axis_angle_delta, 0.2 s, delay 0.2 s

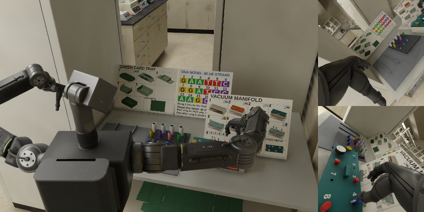R 465 -559 946, 11 8 -99, 77 62 14, 42, tips 20 6 105, 20 61 106, 6 61 106, -8 34 55, -18 33 50. L 400 204 1174, 0 0 -100, -91 42 0, 81, tips 13 10 103, 18 -89 104, 3 -90 105, -11 -90 102, -24 -88 86. Base. Camera -674 -291 1780, 86 6 -50, 5 -100 -4

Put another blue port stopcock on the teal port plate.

right position: 2.0 9.3 1.3; rotation: -0.28 0.20 0.94 5.3; gripper: 3.1; thumb: -0.7 1.2 -0.1; index: 0.0 0.0 0.0; middle: 0.0 0.0 0.0; ring: 0.0 0.0 -0.1; little: 0.0 0.0 0.0
left position: -0.1 0.2 0.0; rotation: -0.83 -0.56 -0.03 0.1
base: 0.0 0.0 0.0
